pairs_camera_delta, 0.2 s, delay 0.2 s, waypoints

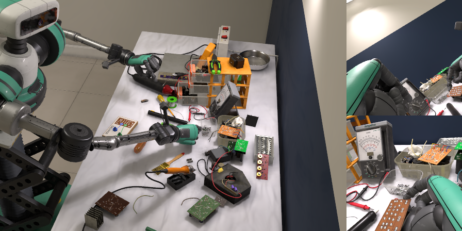R 57 59 1868, 1 7 100, 100 -4 -1, 42, tips 16 8 124, 15 84 126, 6 45 63, -10 42 56, -22 42 51. L -75 -147 1946, 62 78 5, -56 40 73, 0, tips 21 -45 80, 17 -48 124, 6 -43 74, -10 -40 66, -22 -38 60. Base. Camera 1181, 4 -80 -59

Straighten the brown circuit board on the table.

R: position x=+1 y=+0 z=+0 grip=-15 thumb thumb_x=+0 thumb_y=+8 thumb_z=+0 index index_x=+0 index_y=-9 index_z=+0 middle middle_x=+0 middle_y=-1 middle_z=+1 ring ring_x=+0 ring_y=-1 ring_z=+1 little little_x=+1 little_y=-1 little_z=+1 | L: position x=+0 y=+1 z=+0 rotation rx=-0.1 ry=+0.0 rz=+0.4 thumb thumb_x=+0 thumb_y=+0 thumb_z=+0 index index_x=+0 index_y=+0 index_z=+0 middle middle_x=+0 middle_y=+1 middle_z=+0 ring ring_x=+0 ring_y=+0 ring_z=+0 little little_x=+0 little_y=+0 little_z=+0 | base forward=+0 left=-1 turn_left=+0.0
